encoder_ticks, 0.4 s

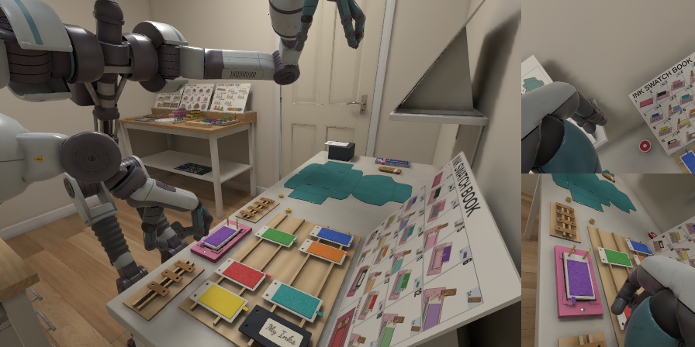R joints 79 69 -80 132 59 -46 11, 506 -169 76, 1 -2 -100, 56 83 -1, 33, tips 23 21 139, 24 95 140, 8 54 93. L joints 103 52 -45 118 68 -105 51, 659 240 496, 0 0 -100, -100 0 0, 119, tips 22 14 152, 30 -130 154, 6 -130 154. Torso joints 481. Base. Camera 906 -455 412, -51 78 -36, 84 54 -2
2946,2835,1134,3548,2716,1529,2171,33,23,21,139,24,95,140,8,54,93,3218,2645,1531,3386,2821,851,2632,119,22,14,152,30,-130,154,6,-130,154,481,0,0,2048

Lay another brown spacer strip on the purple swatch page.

3002,2877,1084,3442,3104,1548,1617,34,23,20,138,24,95,139,9,54,92,3219,2645,1530,3385,2821,850,2632,119,22,14,152,30,-130,154,6,-130,154,481,0,0,2048
